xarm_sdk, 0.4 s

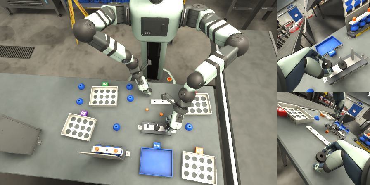R 386 -8 892, -9 35 -93, 96 27 0, 28, tips 13 10 105, 13 66 105, 5 36 62, -8 33 55. L 618 96 972, 1 -35 -94, -100 -9 2, 16, tips 13 -19 104, 12 -59 105, 6 -37 56, -8 -35 50. Base. Camera 828 13 1771, -43 -8 -90, -10 99 -4
right.set_servo_cartesian([386.4, -7.9, 892.4, 179.8, -21.0, 105.6])
right.set_gripper_position(299)
right.move_thumb(12.7, 10.5, 104.5)
right.move_index(12.7, 66.5, 105.2)
right.move_middle(5.4, 36.3, 62.1)
right.move_ring(-8.3, 33.5, 55.3)
left.set_servo_cartesian([617.9, 95.8, 972.3, 178.7, -20.4, -84.7])
left.set_gripper_position(169)
left.move_thumb(12.7, -18.9, 104.0)
left.move_index(12.2, -58.5, 104.9)
left.move_middle(5.6, -36.6, 56.2)
left.move_ring(-8.3, -34.7, 50.2)
base.move(0.0, 0.0, 0.0)

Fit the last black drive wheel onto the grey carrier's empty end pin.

right.set_servo_cartesian([385.8, -8.2, 890.9, 179.9, -21.0, 105.6])
right.set_gripper_position(277)
right.move_thumb(12.9, 12.3, 104.6)
right.move_index(12.7, 65.7, 105.2)
right.move_middle(5.4, 36.4, 61.9)
right.move_ring(-8.3, 33.5, 55.4)
left.set_servo_cartesian([617.1, 95.9, 925.5, 178.8, -20.4, -84.7])
left.set_gripper_position(7)
left.move_thumb(12.8, -22.8, 103.2)
left.move_index(12.6, -54.7, 104.2)
left.move_middle(5.5, -36.5, 56.8)
left.move_ring(-8.3, -34.7, 50.1)
base.move(0.0, 0.1, 0.0)
